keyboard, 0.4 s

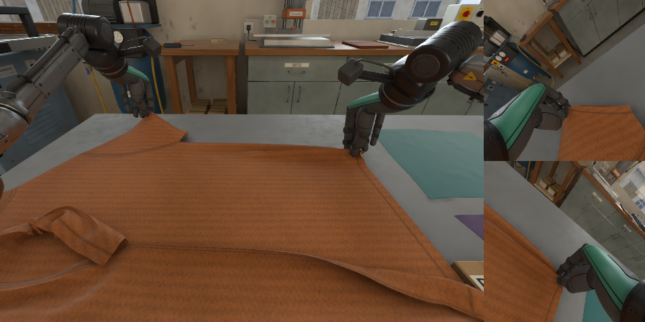R 236 234 406, 0 100 -1, 0 1 100, 0, tips 15 37 125, 23 50 126, 3 51 127, -13 47 122, -28 49 109. L -252 215 547, -1 100 3, 0 3 -100, 0, tips 16 -53 118, 24 -59 126, 5 -48 122, -12 -49 122, -28 -51 109. Base. Head 0 8. Camera 1066, 0 55 83, 100 0 0

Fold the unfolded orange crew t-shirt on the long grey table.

R> r5 s1
